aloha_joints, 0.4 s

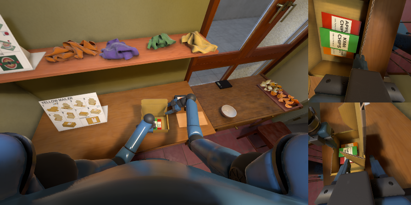R joints 6 18 75 47 -98 -93, 536 -104 158, -2 73 -69, 100 3 0, 60. L joints -31 1 94 0 -94 -58, 389 33 65, 0 0 -100, -100 -2 0, 2. Torso joints 819. Base. Head 0 56. Camera 98 0 914, 56 0 -83, 0 -100 0
[-0.533, 0.012, 1.633, -0.002, -1.646, -1.014, 0.02, 0.110, 0.312, 1.314, 0.815, -1.711, -1.626, 0.63, 0.819, 0.000, 0.000, 0.000, -0.001, 0.977]

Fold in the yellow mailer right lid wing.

[-0.530, 0.012, 1.601, 0.000, -1.616, -1.016, 0.00, 0.108, 0.320, 1.299, 0.821, -1.703, -1.629, 0.63, 0.818, 0.000, 0.000, 0.000, 0.002, 0.977]
